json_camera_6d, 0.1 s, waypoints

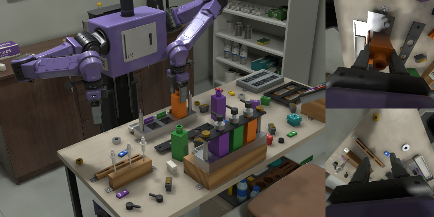R -241 29 1504, 5 88 47, -14 -46 87, 50. L 70 -50 1772, 5 88 47, 60 35 -72, 47. Base. Camera 926, -5 -88 -47
{"right": {"position": [-0.241, 0.029, 1.504], "rotation": [-0.989, 0.107, -0.100, -0.138, -0.465, 0.874], "gripper": 0.050}, "left": {"position": [0.070, -0.050, 1.772], "rotation": [0.797, -0.318, 0.514, 0.602, 0.350, -0.718], "gripper": 0.047}, "base": [0.000, 0.000, 0.000]}

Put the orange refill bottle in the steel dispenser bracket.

{"right": {"position": [-0.241, 0.029, 1.504], "rotation": [-0.988, 0.108, -0.108, -0.146, -0.464, 0.874], "gripper": 0.050}, "left": {"position": [0.070, -0.043, 1.775], "rotation": [0.797, -0.318, 0.514, 0.603, 0.350, -0.717], "gripper": 0.037}, "base": [0.000, 0.000, 0.000]}
